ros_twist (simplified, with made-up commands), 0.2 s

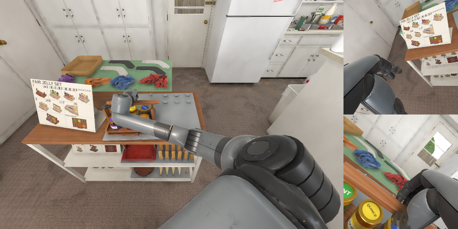R 717 -186 198, 31 -21 -93, 78 -50 38, 16, tips 17 30 123, 25 63 124, 6 63 124, -14 42 56. L 411 421 446, 0 0 -100, -100 0 0, 96, tips 17 13 122, 29 -106 123, 6 -107 125, -18 -107 121. Base. Head -35 46. Camera 111 -46 691, 57 -40 -72, -57 -82 0

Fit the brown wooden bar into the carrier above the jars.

right_twist: {linear: {x: 0.000, y: 0.000, z: 0.000}, angular: {x: 0.00, y: 0.00, z: 0.00}}
right_gripper: {position: 0.002}
right_thumb: {thumb_x: 0.000, thumb_y: 0.000, thumb_z: 0.000}
right_index: {index_x: 0.000, index_y: 0.000, index_z: 0.000}
right_middle: {middle_x: 0.000, middle_y: 0.000, middle_z: 0.000}
right_ring: {ring_x: 0.000, ring_y: 0.000, ring_z: 0.000}
left_twist: {linear: {x: 0.000, y: 0.000, z: 0.000}, angular: {x: 0.00, y: 0.00, z: 0.00}}
left_gripper: {position: 0.096}
left_thumb: {thumb_x: 0.000, thumb_y: 0.000, thumb_z: 0.000}
left_index: {index_x: 0.000, index_y: 0.000, index_z: 0.000}
left_middle: {middle_x: 0.000, middle_y: 0.000, middle_z: 0.000}
left_ring: {ring_x: 0.000, ring_y: 0.000, ring_z: 0.000}
cmd_vel: {linear: {x: -0.094, y: 0.000}, angular: {z: 0.00}}
head: {pan: 0.00, tilt: 0.00}
